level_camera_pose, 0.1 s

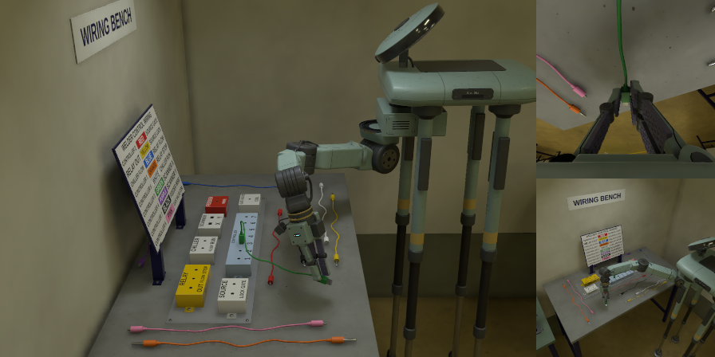R 102 799 1348, 26 95 -15, 50 0 87, 14. Base. Camera 877, -1 37 93, 100 3 0
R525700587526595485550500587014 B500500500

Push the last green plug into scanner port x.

R522696592521597491541500591000
